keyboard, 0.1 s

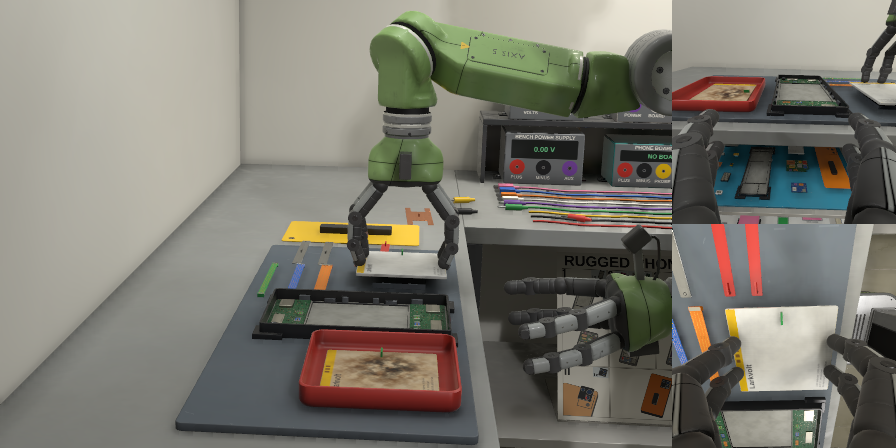R 89 333 1219, 0 100 -2, 100 0 -8, 87, tips 18 -51 147, 18 51 146, -18 51 147, -18 -53 147. L 206 351 1009, -98 17 7, 7 0 100, 126, tips 18 74 147, 18 -74 147, -18 -74 146, -18 74 147. Base. Camera 379, 0 24 97, 100 -1 0

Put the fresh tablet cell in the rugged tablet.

R> x15 thumb 0 1 0 index 0 -1 0 middle 0 -1 0 ring 0 1 0
